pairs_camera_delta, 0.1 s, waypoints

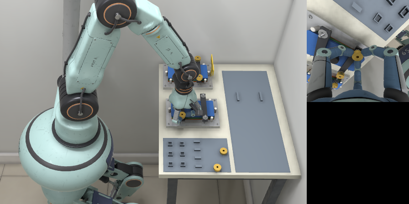R 101 52 1470, 0 64 77, -100 4 -3, 20, tips 0 -19 132, 16 8 132, -15 8 132. Base. Camera 1209, -1 -64 -77

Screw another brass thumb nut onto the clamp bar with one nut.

position x=+0 y=+0 z=+1 rotation rx=+0.1 ry=+7.4 rz=+8.8 grip=-15 thumb thumb_x=+0 thumb_y=+5 thumb_z=-3 index index_x=-8 index_y=-4 index_z=-5 middle middle_x=+6 middle_y=-4 middle_z=-5 | base forward=-1 left=+0 turn_left=+0.0
